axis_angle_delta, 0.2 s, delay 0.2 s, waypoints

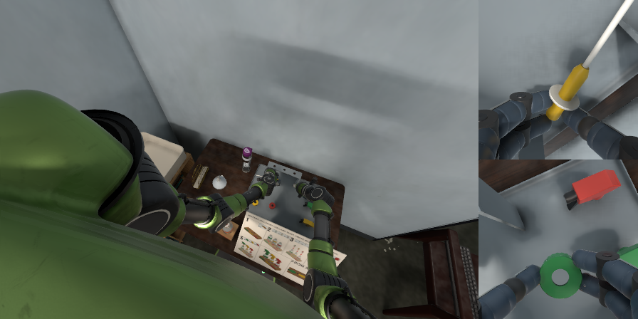R 569 -91 113, 33 -8 -94, -22 -98 0, 26, tips 0 -22 145, 12 20 146, -12 22 146. L 603 64 58, 43 -28 -86, 79 57 21, 7, tips 0 12 146, 12 -12 147, -12 -12 147. Base. Camera 93 34 1043, 45 26 -86, 50 -87 0

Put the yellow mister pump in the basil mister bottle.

right position: 0.0 0.1 0.0; gripper: 1.1; thumb: 0.0 1.5 -0.5; index: 0.0 -1.4 -0.5; middle: 0.0 -1.7 -0.6
left position: -2.6 0.3 0.5; gripper: 0.0; thumb: 0.0 -0.3 -0.1; index: 0.0 0.5 -0.1; middle: 0.0 0.2 -0.1
base: 0.0 0.0 -0.1
